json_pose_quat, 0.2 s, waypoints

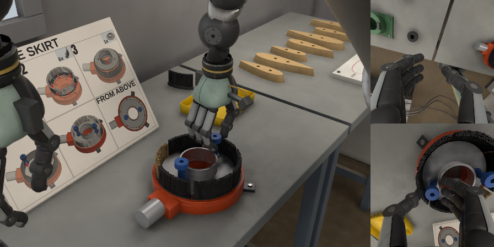R 426 -28 94, -1 0 -100, 36 93 -1, 34, tips 0 -27 145, 23 25 147, 0 25 147, -23 24 147. L 465 431 267, 0 0 -100, 0 -100 0, 33, tips 0 27 145, 23 -24 147, 0 -24 147, -23 -24 147. Base. Camera 121 671 593, 40 -75 -53, -88 -48 0
{"right": {"position": [0.426, -0.028, 0.094], "rotation": [0.005, -0.183, -0.983, 0.002], "gripper": 0.034, "thumb": [0.000, -0.027, 0.145], "index": [0.023, 0.025, 0.147], "middle": [0.000, 0.025, 0.147], "ring": [-0.023, 0.024, 0.147]}, "left": {"position": [0.465, 0.431, 0.267], "rotation": [0.001, 1.000, 0.000, -0.001], "gripper": 0.033, "thumb": [0.000, 0.027, 0.145], "index": [0.023, -0.024, 0.147], "middle": [0.000, -0.024, 0.147], "ring": [-0.023, -0.024, 0.147]}, "base": [0.000, 0.000, 0.000]}

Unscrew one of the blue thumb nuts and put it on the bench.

{"right": {"position": [0.426, -0.027, 0.094], "rotation": [0.005, -0.150, -0.989, 0.003], "gripper": 0.010, "thumb": [0.000, -0.021, 0.144], "index": [0.023, 0.020, 0.147], "middle": [0.000, 0.019, 0.147], "ring": [-0.023, 0.021, 0.146]}, "left": {"rotation": [0.000, 1.000, 0.000, 0.000], "gripper": 0.034, "index": [0.023, -0.025, 0.146], "middle": [0.000, -0.025, 0.146], "ring": [-0.023, -0.025, 0.146]}, "base": [0.000, 0.000, 0.001]}
